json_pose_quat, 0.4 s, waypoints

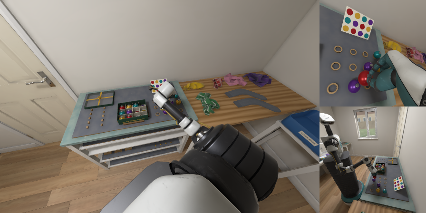R 431 -471 140, 0 0 -100, 53 -85 0, 0, tips 15 36 124, 16 57 126, 7 44 63, -10 42 56, -22 41 51. Base. Head -42 49. Camera 49 -58 717, 49 -44 -75, -67 -74 0
{"arm": {"position": [0.431, -0.471, 0.140], "rotation": [0.000, -0.962, -0.274, 0.001], "gripper": 0.000, "thumb": [0.015, 0.036, 0.124], "index": [0.016, 0.057, 0.126], "middle": [0.007, 0.044, 0.063], "ring": [-0.010, 0.042, 0.056], "little": [-0.022, 0.041, 0.051]}, "base": [0.000, 0.000, 0.000], "head": [-0.732, 0.851]}

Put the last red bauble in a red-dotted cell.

{"arm": {"position": [0.500, -0.381, 0.141], "rotation": [0.001, -0.930, -0.366, 0.003], "thumb": [0.017, 0.047, 0.120], "index": [0.018, 0.045, 0.121], "middle": [0.007, 0.045, 0.063], "ring": [-0.011, 0.042, 0.056], "little": [-0.021, 0.041, 0.051]}}
